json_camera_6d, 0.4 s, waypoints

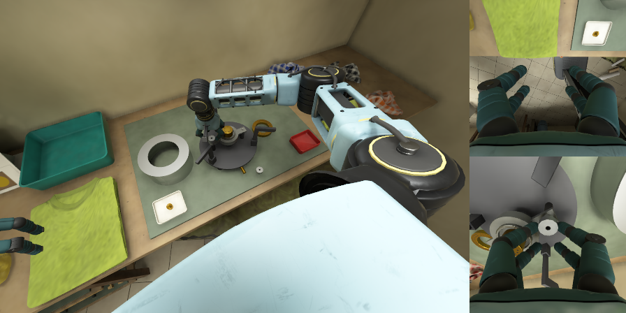R -91 -91 678, 3 35 94, -100 0 3, 25, tips 19 -20 131, 19 21 131, -19 18 130, -19 -18 130. L -408 170 307, 2 50 87, 89 -41 22, 62, tips 19 39 131, 19 -39 131, -19 -39 131, -19 39 131. Base. Head -34 59. Camera 665, 0 -51 -86
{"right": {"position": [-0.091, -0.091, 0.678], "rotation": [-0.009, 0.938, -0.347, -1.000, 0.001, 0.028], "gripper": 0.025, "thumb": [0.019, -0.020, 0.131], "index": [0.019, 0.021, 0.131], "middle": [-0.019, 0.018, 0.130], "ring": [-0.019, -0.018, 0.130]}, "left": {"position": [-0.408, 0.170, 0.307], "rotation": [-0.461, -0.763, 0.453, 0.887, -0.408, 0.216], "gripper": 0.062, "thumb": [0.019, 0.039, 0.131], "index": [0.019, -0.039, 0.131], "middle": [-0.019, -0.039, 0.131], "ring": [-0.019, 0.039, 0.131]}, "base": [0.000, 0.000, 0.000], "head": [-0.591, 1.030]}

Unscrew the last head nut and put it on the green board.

{"right": {"position": [-0.098, -0.089, 0.677], "rotation": [0.396, 0.862, -0.317, -0.916, 0.343, -0.209], "gripper": 0.007, "thumb": [0.019, 0.001, 0.122], "index": [0.019, -0.011, 0.117], "middle": [-0.019, -0.007, 0.119], "ring": [-0.019, 0.007, 0.119]}, "left": {"position": [-0.408, 0.170, 0.307], "rotation": [-0.461, -0.763, 0.452, 0.887, -0.408, 0.216], "gripper": 0.062, "thumb": [0.019, 0.039, 0.131], "index": [0.019, -0.038, 0.131], "middle": [-0.019, -0.038, 0.131], "ring": [-0.019, 0.039, 0.131]}, "base": [0.000, 0.000, 0.000], "head": [-0.591, 1.029]}
